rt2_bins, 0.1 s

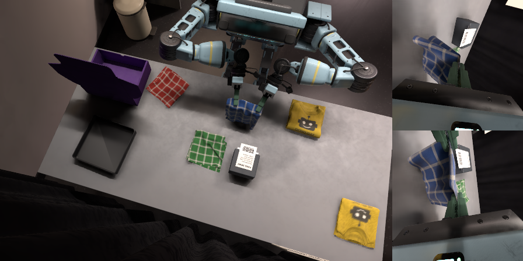R 503 -7 961, 82 17 -54, 55 2 84, 3. L 509 99 965, 82 -22 -53, 55 3 83, 3. Base. Camera 1026 4 2142, -28 -12 -95, -28 96 -4

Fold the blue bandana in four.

0 131 128 128 128 128 127 255 131 128 128 128 128 128 241 128 128 128
